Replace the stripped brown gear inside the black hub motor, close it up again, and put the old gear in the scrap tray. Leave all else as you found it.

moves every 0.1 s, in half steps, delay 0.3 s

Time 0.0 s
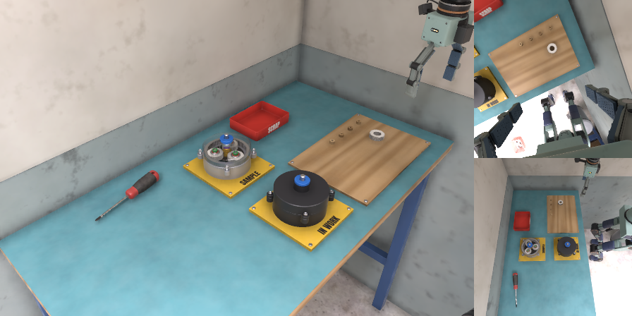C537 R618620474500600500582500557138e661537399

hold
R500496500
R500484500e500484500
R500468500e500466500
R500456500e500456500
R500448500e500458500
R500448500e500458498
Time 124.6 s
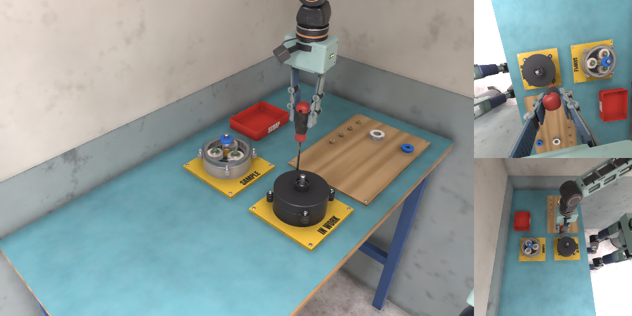C537 R537622447500600500409500542032e612523411

R502506502500476500500
hold
hold
R500498500
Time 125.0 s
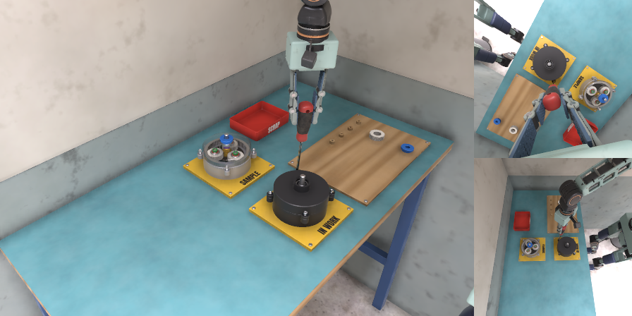C537 R538622448500600500400500492032e614525414

R500492500500506498500
R498490500500546500500
R498494498502590500500
R498498498502610500500
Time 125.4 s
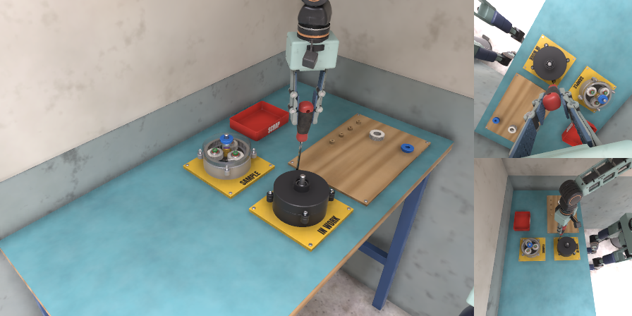C537 R538622448500600500400500494032e614524413

R498498498500616500500
R498498500500614500500
R496500500500616500500
R496500500500612502500
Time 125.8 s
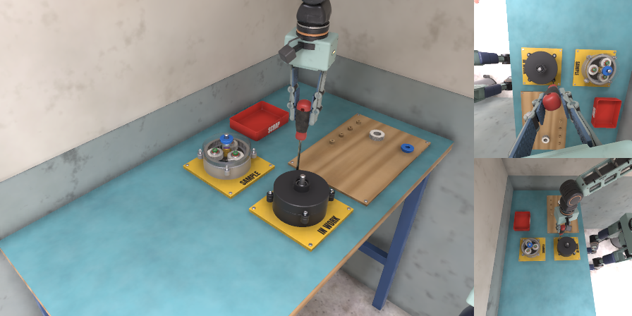C537 R537621447500600500422500563032e611522408

R496498500500614502500
R498498500500616500500
R498500502500616500500e488500490
R498500504500614500500
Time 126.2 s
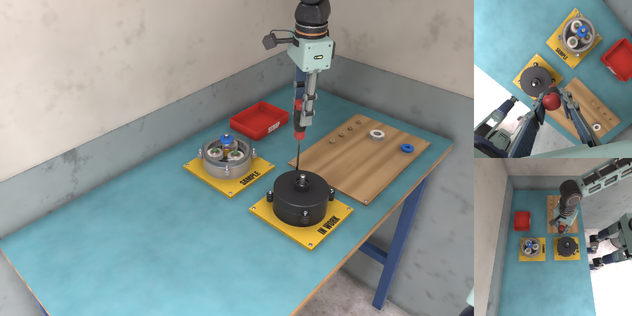C537 R537621448500600500497500600032e607521404

R500500504500614502500
R500498502500614502500
R500498502500614500500
R502500504500614500500
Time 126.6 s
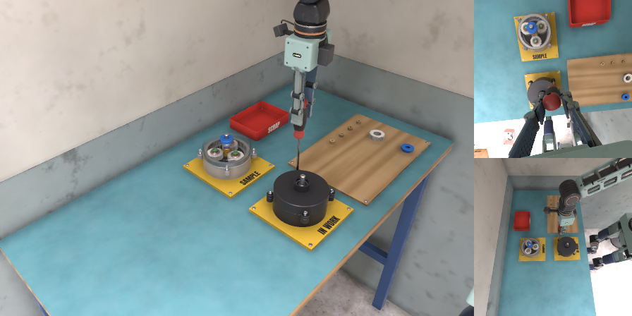C537 R536621448500600500573500568032e605521401

R502500504500616500500
R502498502500614502500
R502500500500614502500
R504500500500616500500
